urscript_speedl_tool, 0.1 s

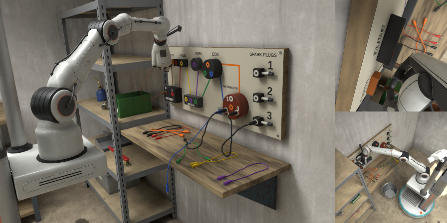R -45 184 1783, -21 33 92, 17 94 -30, 0, tips 25 53 155, 27 78 157, 9 64 89, -14 62 79, -31 60 72. Base. Camera 1315, -2 26 97, 100 7 0

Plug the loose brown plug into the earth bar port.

speedl(in_tool([0.000, 0.000, 0.000, 0.00, 0.00, 0.00]), a=5)
rq_move(254)
set_thumb([0.000, 0.000, 0.000])
set_index([0.000, 0.000, 0.000])
set_middle([0.000, 0.000, 0.000])
set_ring([0.000, 0.000, 0.000])
set_little([0.000, 0.000, 0.000])
set_base([0.000, 0.000, 0.00])
